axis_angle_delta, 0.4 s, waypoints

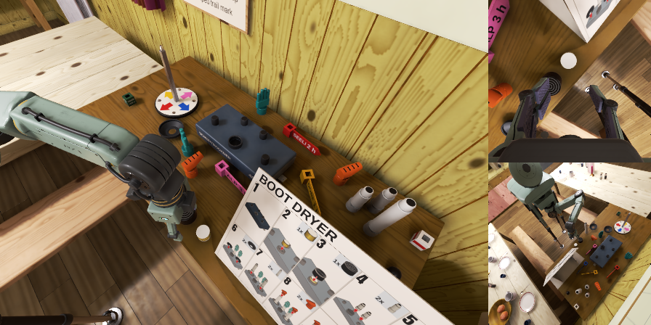R 623 -41 110, -1 1 -100, -76 -65 0, 70. Base. Camera 598 -282 647, 39 41 -82, 74 -67 2

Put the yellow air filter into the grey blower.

position: 2.7 -2.9 -2.7; rotation: -0.02 -0.28 -0.96 2.8
